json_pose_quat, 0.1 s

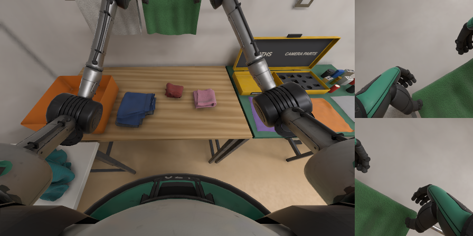R 745 -72 458, 77 16 -62, 62 0 78, 47, tips 15 16 124, 21 78 125, 4 78 125, -12 79 122, -28 80 109. L 740 119 458, 78 -14 -61, -61 0 -79, 47, tips 15 -16 124, 21 -78 125, 4 -77 125, -13 -78 122, -27 -80 110. Base. Head 0 54. Camera 94 0 569, 54 0 -84, 0 -100 0
{"right": {"position": [0.745, -0.072, 0.458], "rotation": [0.254, 0.610, 0.660, 0.357], "gripper": 0.047, "thumb": [0.015, 0.016, 0.124], "index": [0.021, 0.078, 0.125], "middle": [0.004, 0.078, 0.125], "ring": [-0.012, 0.079, 0.122], "little": [-0.028, 0.080, 0.109]}, "left": {"position": [0.740, 0.119, 0.458], "rotation": [0.265, -0.611, 0.656, -0.354], "gripper": 0.047, "thumb": [0.015, -0.016, 0.124], "index": [0.021, -0.078, 0.125], "middle": [0.004, -0.077, 0.125], "ring": [-0.013, -0.078, 0.122], "little": [-0.027, -0.080, 0.110]}, "base": [0.000, 0.000, 0.000], "head": [-0.001, 0.948]}

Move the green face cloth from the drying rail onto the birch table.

{"right": {"position": [0.749, -0.073, 0.455]}, "left": {"position": [0.744, 0.119, 0.454], "middle": [0.004, -0.078, 0.125], "little": [-0.027, -0.081, 0.110]}}
